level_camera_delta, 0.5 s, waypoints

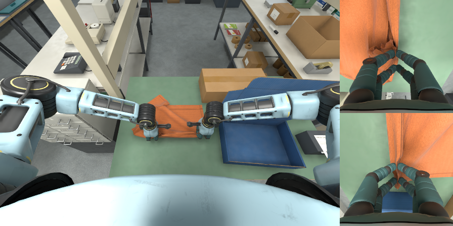R 167 628 234, -1 100 0, 0 0 100, 0, tips 18 -7 132, 19 9 133, -19 11 132, -19 -6 132. L -86 627 224, 0 100 0, 0 0 -100, 0, tips 18 5 133, 19 -10 133, -19 -5 131, -19 5 131. Base. Head 0 60. Camera 690, 0 87 50, 100 0 0

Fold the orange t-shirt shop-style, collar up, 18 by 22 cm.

R501508489500500500500t500527483i500462472m500461474r500535473 L499506486500500500500t500472482i500538472m500534474r500466473 E499500
